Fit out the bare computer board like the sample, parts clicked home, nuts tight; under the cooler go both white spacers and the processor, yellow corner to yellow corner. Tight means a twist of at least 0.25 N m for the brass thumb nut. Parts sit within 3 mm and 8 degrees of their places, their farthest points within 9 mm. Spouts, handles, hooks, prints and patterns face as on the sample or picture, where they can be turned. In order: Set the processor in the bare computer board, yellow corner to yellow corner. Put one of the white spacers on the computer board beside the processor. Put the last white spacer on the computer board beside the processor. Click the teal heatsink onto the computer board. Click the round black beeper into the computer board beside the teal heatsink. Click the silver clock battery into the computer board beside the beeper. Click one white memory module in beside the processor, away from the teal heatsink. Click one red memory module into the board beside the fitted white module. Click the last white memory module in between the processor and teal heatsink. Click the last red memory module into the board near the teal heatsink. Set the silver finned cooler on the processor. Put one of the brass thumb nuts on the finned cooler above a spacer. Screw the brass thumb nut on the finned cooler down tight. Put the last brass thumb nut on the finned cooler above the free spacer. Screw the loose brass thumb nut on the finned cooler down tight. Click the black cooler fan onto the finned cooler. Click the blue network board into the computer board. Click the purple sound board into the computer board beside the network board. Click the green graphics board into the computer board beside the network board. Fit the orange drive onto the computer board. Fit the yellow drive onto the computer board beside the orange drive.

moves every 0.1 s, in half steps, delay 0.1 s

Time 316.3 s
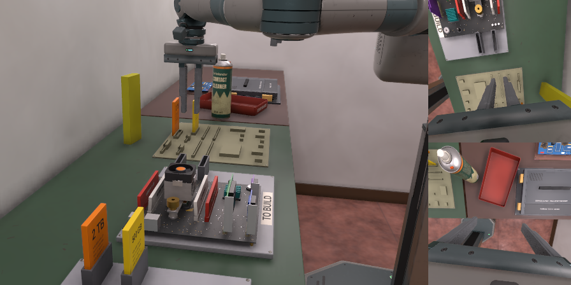C519 R563536660500600500527500596128e622483719 L487567517500600500401500513023e533499446

L469496630
L468494632
L468496632
L469496630
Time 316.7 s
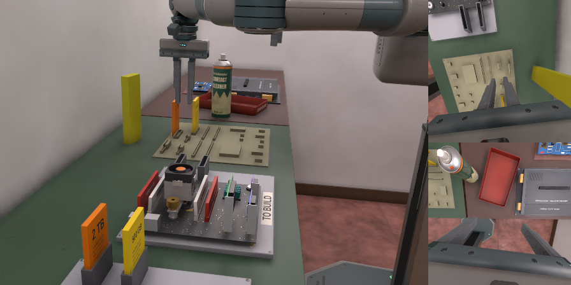C519 R563536660500600500527500596128e622483719 L481567540500600500401500513023e523499466

L470496628
L470496619
L475498604
L481502580
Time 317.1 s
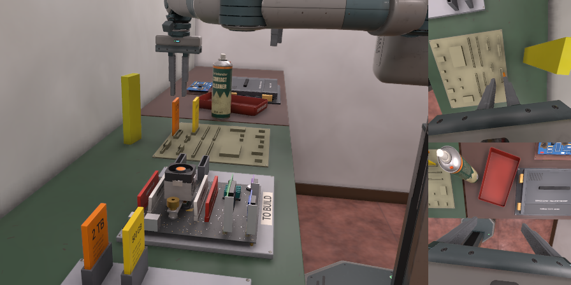C519 R563536660500600500527500596128e622483719 L476567561500600499401500513023e518499487

L489508553
L493512526
L498508508
hold
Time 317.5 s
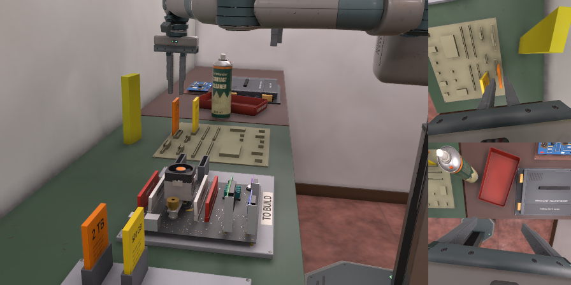C519 R563536660500600500527500596128e622483719 L474568569499600500401499513023e517500494

hold
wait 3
L502500496
L501500494
hold
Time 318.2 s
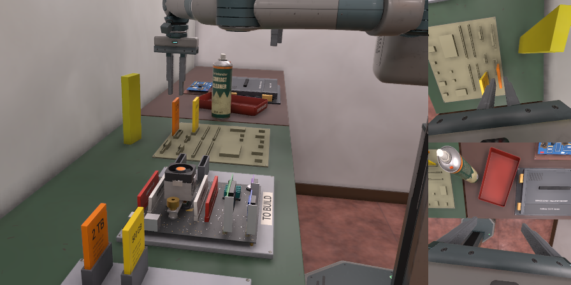C519 R563536660500600500527500596128e622483719 L474569569499600500401499513023e517501494

hold
hold
L504506497
L504516497501500498500
L502532496
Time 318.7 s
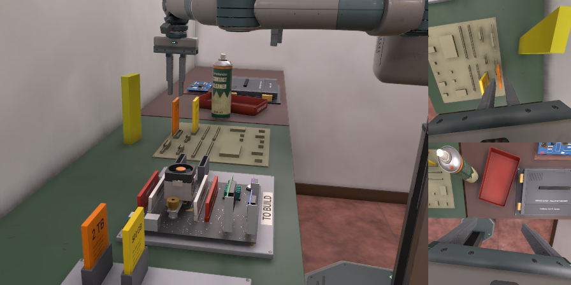C519 R563536660500600500527500596128e622483719 L474569568499600500401499513023e517501494

L502540496
L501542498
L501536498
L503530499
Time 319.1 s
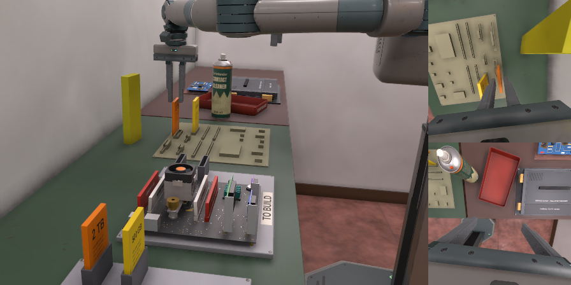C519 R563536660500600500527500596128e622483719 L474576568500600500401500513023e517505494

L504524497
hold
L502506496
hold
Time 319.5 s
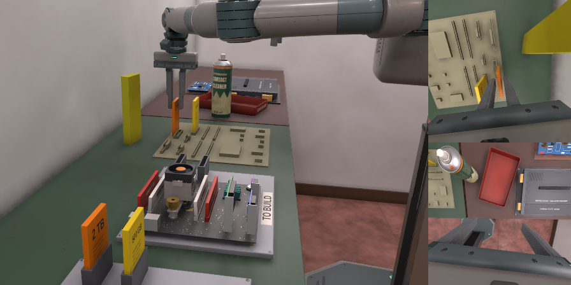C519 R563536660500600500527500596128e622483719 L474580568500600500401500513023e517507494

L501500498500500500478
hold
hold
hold
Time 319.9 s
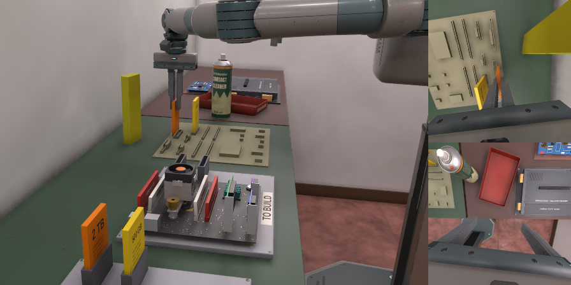C519 R563536660500600500527500596128e622483719 L474580568500600500401500513008e517507495

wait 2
L503484499
L504468497
L502442496
L502426492
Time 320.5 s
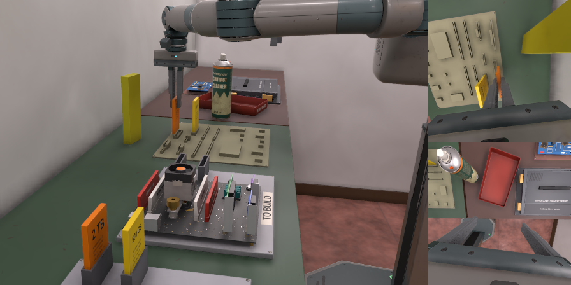C519 R563536660500600500527500596128e622483719 L474576568500600500401500513008e517505494

L504428475
L507444452
L511466418
L514484390
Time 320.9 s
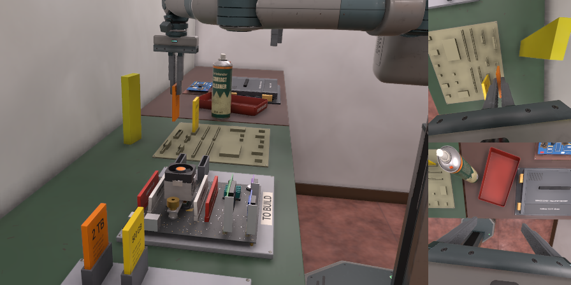C519 R563536660500600500527500596128e622483719 L474567563500600500401500513008e517500491

L518492370e525492387
L520494362
L520494357
L520496357
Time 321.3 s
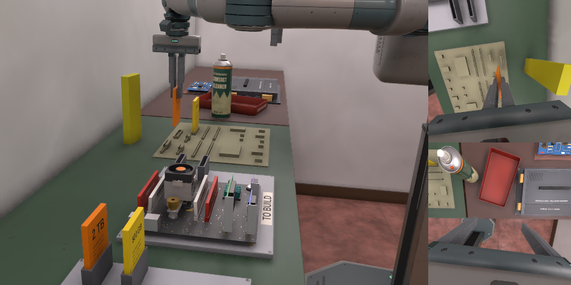C519 R563536660500600500527500596128e622483719 L477565539499600501401499513008e523498466

L520496357
L520496357
L520494357498502499500
L520494357
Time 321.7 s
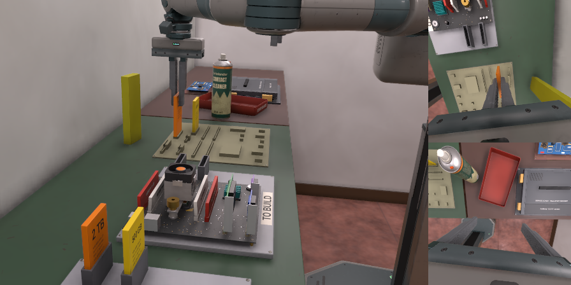C519 R563536660500600500527500596128e622483719 L480565514500600500401500513008e533499446

L519494359
L519494363e565494417
L517494376
L516496396500500500500
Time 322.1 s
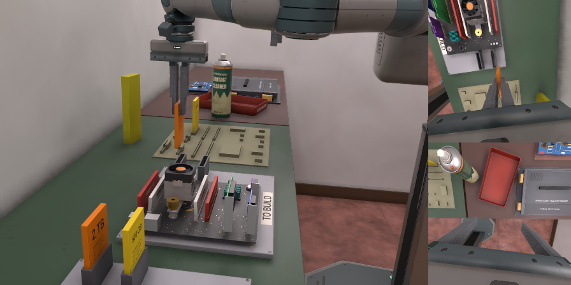C519 R563536660500600500527500596128e622483719 L483564490500600500401500514008e545498431

L511504427
L508510454
L504510479
hold
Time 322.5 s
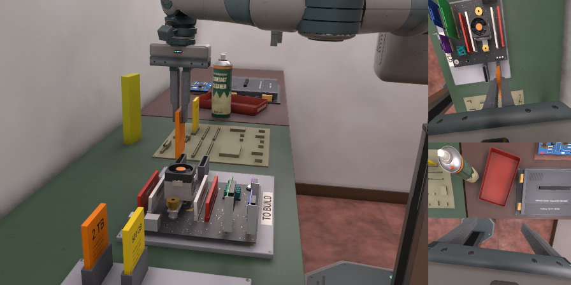C519 R563536660500600500527500596128e622483719 L484565481500600500401500514008e550498426

hold
hold
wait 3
L503496504
hold
